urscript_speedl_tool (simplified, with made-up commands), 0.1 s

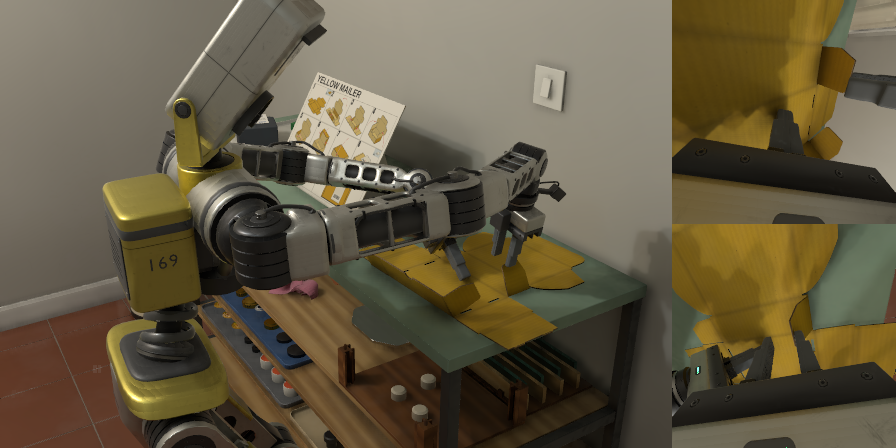R 311 678 1334, -9 98 17, 52 20 -83, 30. L 238 735 1365, 37 69 -63, 18 -72 -67, 0. Base. Camera 751, -1 41 91, 100 3 0

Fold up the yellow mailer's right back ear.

right: speedl(in_tool([0.001, -0.031, 0.106, 0.41, -0.01, 0.04]), a=5)
right: rq_move(183)
left: speedl(in_tool([0.000, 0.000, 0.000, 0.00, 0.00, 0.00]), a=5)
left: rq_move(255)
set_base([0.000, 0.000, 0.00])
